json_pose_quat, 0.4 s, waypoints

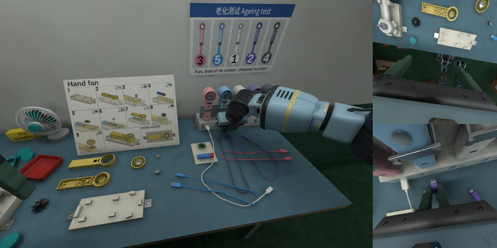R 700 -235 35, 41 2 -91, 4 -100 0, 15. L 356 300 236, 0 0 -100, 0 -100 0, 110. Base. Camera 221 -9 455, 78 -8 -61, -10 -99 0
{"right": {"position": [0.700, -0.235, 0.035], "rotation": [0.006, -0.977, -0.021, -0.212], "gripper": 0.015}, "left": {"position": [0.356, 0.300, 0.236], "rotation": [0.000, 1.000, 0.001, 0.000], "gripper": 0.110}, "base": [0.000, 0.000, 0.000]}

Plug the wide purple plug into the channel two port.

{"right": {"position": [0.703, -0.234, 0.035], "rotation": [0.006, -0.978, -0.021, -0.208], "gripper": 0.007}, "left": {"position": [0.356, 0.300, 0.235]}}
